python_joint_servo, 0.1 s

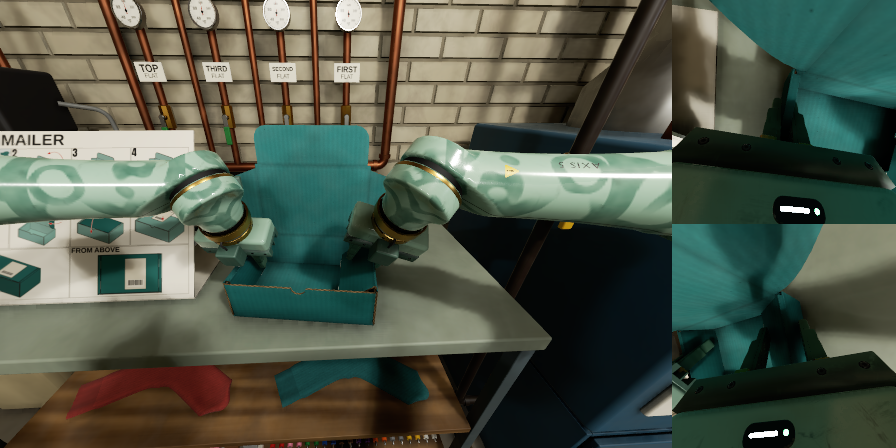R joints 135 25 -97 105 -120 80 66, 615 -16 910, 49 26 -84, 0 -96 -29, 41. L joints 143 44 -110 113 -122 87 45, 621 193 884, 48 1 -88, 1 -100 -1, 9. Torso joints 101. Base. Head 5 28. Camera 277 7 1156, 88 8 -47, 9 -100 0
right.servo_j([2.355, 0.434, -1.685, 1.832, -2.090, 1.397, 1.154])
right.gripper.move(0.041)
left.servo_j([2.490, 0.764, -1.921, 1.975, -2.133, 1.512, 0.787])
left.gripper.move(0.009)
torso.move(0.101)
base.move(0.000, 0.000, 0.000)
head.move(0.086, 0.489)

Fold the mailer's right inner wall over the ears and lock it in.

right.servo_j([2.396, 0.324, -1.776, 1.769, -2.101, 1.491, 1.086])
right.gripper.move(0.037)
left.servo_j([2.488, 0.752, -1.924, 1.967, -2.129, 1.518, 0.784])
left.gripper.move(0.000)
